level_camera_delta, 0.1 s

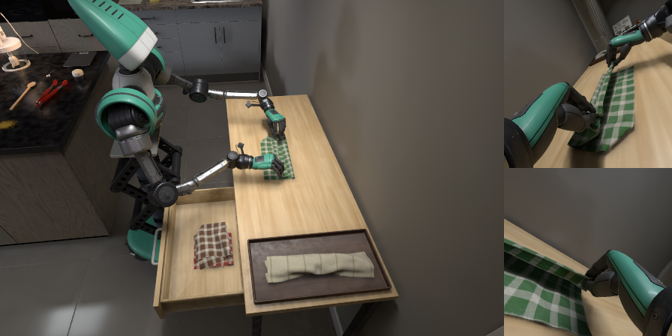R 126 957 960, 69 72 0, 72 -69 -4, 0, tips 14 43 124, 17 54 126, 4 52 126, -13 47 121, -28 49 109. L 120 959 1198, 12 88 -45, -51 45 74, 0, tips 15 -38 124, 23 -50 126, 3 -48 125, -13 -47 122, -28 -49 110. Base. Camera 1863, 0 70 71, 100 0 0

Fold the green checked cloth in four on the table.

R481505499498502498500t504526488i502482493m500492496r500500500l500500500 L484505499503512491500t503475488i496516493m501507496r500500500l500500500 B500500500
